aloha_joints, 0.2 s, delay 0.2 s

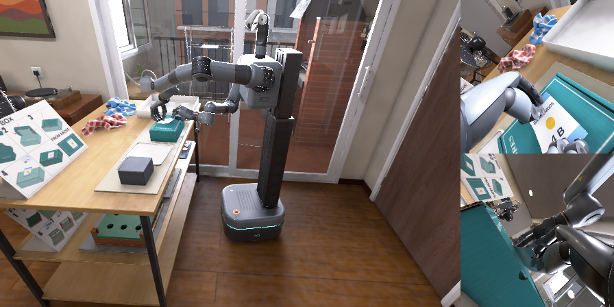R joints 13 9 -52 110 105 87 -135, 533 -39 110, 62 -60 -51, 66 3 75, 0, tips 16 39 123, 24 54 125, 6 51 125, -13 47 121. L joints 99 31 -109 70 -83 36 -143, 616 -64 95, -10 2 -99, -90 43 10, 4, tips 17 -36 123, 24 -56 124, 6 -57 124, -14 -58 121. Torso joints 660. Base. Camera 421 1329 679, -15 -84 -52, -99 15 4
[1.727, 0.535, -1.898, 1.214, -1.450, 0.631, -2.502, 0.04, 0.017, -0.036, 0.123, 0.024, -0.056, 0.124, 0.006, -0.057, 0.124, -0.014, -0.058, 0.121, 0.227, 0.153, -0.900, 1.926, 1.833, 1.516, -2.348, 0.00, 0.016, 0.039, 0.123, 0.024, 0.054, 0.125, 0.006, 0.051, 0.125, -0.013, 0.047, 0.121, 0.660, 0.000, 0.000, 0.000]

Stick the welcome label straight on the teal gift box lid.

[1.713, 0.526, -1.899, 1.199, -1.443, 0.633, -2.517, 0.11, 0.017, -0.036, 0.123, 0.025, -0.065, 0.127, 0.006, -0.062, 0.127, -0.014, -0.058, 0.121, 0.229, 0.153, -0.896, 1.923, 1.838, 1.513, -2.348, 0.00, 0.016, 0.037, 0.123, 0.024, 0.056, 0.125, 0.006, 0.053, 0.125, -0.013, 0.049, 0.120, 0.659, 0.000, 0.000, -0.001]
